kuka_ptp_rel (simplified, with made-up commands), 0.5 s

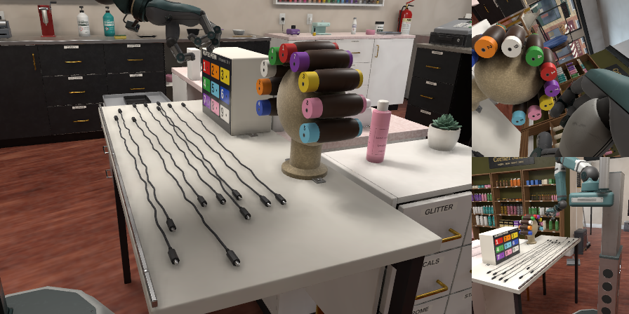R joints 31 56 130 -70 -25, 488 -256 270, 29 -47 -84, 91 -15 39, 14, tips 17 27 107, 17 67 107, 6 44 74. Torso joints 922. Camera 254 -1036 370, 34 87 -36, 93 -36 2

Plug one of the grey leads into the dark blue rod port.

PTP_REL {A1 3.59, A2 9.79, A3 -12.08, A4 4.39, A5 -7.60}
